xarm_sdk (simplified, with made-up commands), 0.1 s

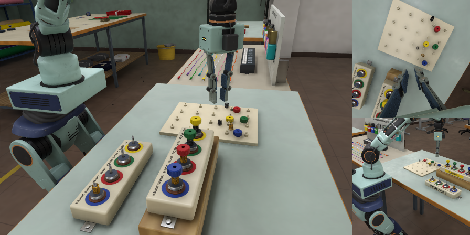R 589 -64 1012, 0 0 -100, 79 61 0, 22. Base. Camera 661 -720 1277, -26 85 -46, 96 27 -3
arm.set_servo_cartesian([589.3, -64.0, 1011.9, -179.8, -0.1, 127.7])
arm.set_gripper_position(135)
base.move(0.0, 0.0, 0.0)

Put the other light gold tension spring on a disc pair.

arm.set_servo_cartesian([611.8, -28.6, 980.9, -180.2, 0.2, 121.2])
